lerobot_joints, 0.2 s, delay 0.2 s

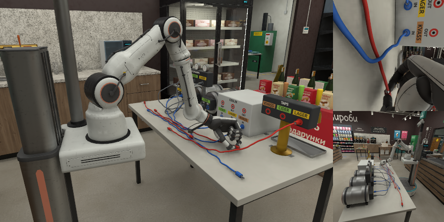R joints -18 48 115 65 -56 -64, 680 22 824, 31 -71 -63, 92 39 0, 1, tips 24 50 154, 26 82 157, 9 62 92, -14 59 82, -30 58 75. Torso joints 591. Base. Camera 40 -839 1362, 28 91 -32, 95 -30 -1
{"j1.pos": -18.3, "j2.pos": 47.8, "j3.pos": 115.4, "j4.pos": 64.6, "j5.pos": -56.1, "j6.pos": -63.6, "grip.pos": 1, "thumb_x.pos": 24.3, "thumb_y.pos": 49.7, "thumb_z.pos": 154.1, "index_x.pos": 26.0, "index_y.pos": 81.6, "index_z.pos": 156.8, "middle_x.pos": 9.1, "middle_y.pos": 62.1, "middle_z.pos": 92.0, "ring_x.pos": -14.0, "ring_y.pos": 58.6, "ring_z.pos": 82.3, "little_x.pos": -30.4, "little_y.pos": 58.4, "little_z.pos": 74.5, "t1.pos": 590.5, "forward.pos": 0.0, "left.pos": 0.0, "turn_left.pos": 0.0}

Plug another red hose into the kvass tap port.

{"j1.pos": -11.0, "j2.pos": 37.4, "j3.pos": 122.4, "j4.pos": 35.9, "j5.pos": -47.7, "j6.pos": -60.0, "grip.pos": 0, "thumb_x.pos": 28.3, "thumb_y.pos": 77.2, "thumb_z.pos": 138.6, "index_x.pos": 31.7, "index_y.pos": 54.1, "index_z.pos": 138.4, "middle_x.pos": 9.1, "middle_y.pos": 64.3, "middle_z.pos": 88.1, "ring_x.pos": -14.2, "ring_y.pos": 60.8, "ring_z.pos": 79.5, "little_x.pos": -30.5, "little_y.pos": 59.3, "little_z.pos": 72.1, "t1.pos": 590.7, "forward.pos": 0.1, "left.pos": 0.1, "turn_left.pos": 0.0}
